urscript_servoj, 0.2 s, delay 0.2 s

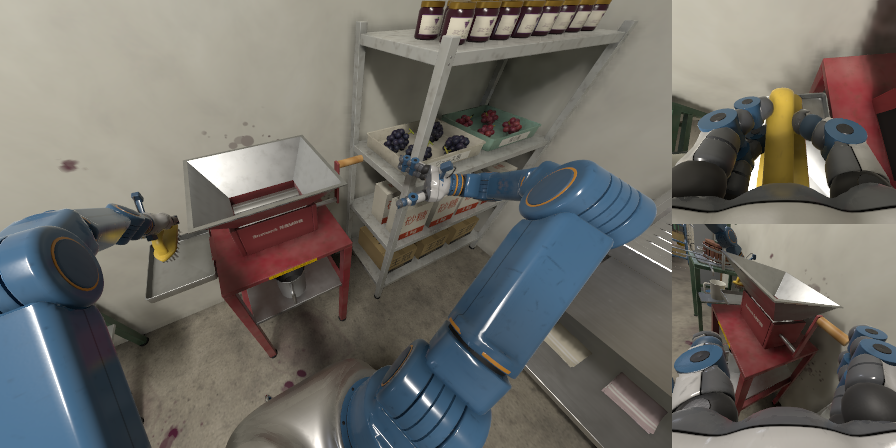R joints 71 29 20 86 59 89 -55, 432 -449 985, 62 78 -7, 76 -58 31, 115, tips 0 -72 116, 15 70 117, -15 70 117. L joints -13 49 -29 77 37 11 50, 728 230 857, 72 -1 -69, -2 -100 0, 14, tips 0 18 114, 16 -19 117, -16 -18 118. Torso joints 25. Camera 52 -37 1360, 62 -32 -72, -46 -89 0
servoj([1.2326, 0.4994, 0.3539, 1.4932, 1.0275, 1.5577, -0.9526]) # right
rq_move(0) # right
set_thumb([0.000, -0.072, 0.116]) # right
set_index([0.015, 0.070, 0.117]) # right
set_middle([-0.015, 0.070, 0.117]) # right
servoj([-0.2332, 0.8634, -0.5124, 1.3470, 0.6444, 0.1893, 0.8669]) # left
rq_move(224) # left
set_thumb([0.000, 0.018, 0.114]) # left
set_index([0.016, -0.019, 0.117]) # left
set_middle([-0.016, -0.018, 0.118]) # left
set_torso([0.025])

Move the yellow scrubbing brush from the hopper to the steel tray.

servoj([-0.1771, 0.8828, -0.4489, 1.3648, 0.6524, 0.1251, 0.8345]) # left
rq_move(254) # left
set_thumb([0.000, 0.002, 0.104]) # left
set_index([0.012, 0.002, 0.103]) # left
set_middle([-0.010, 0.002, 0.105]) # left
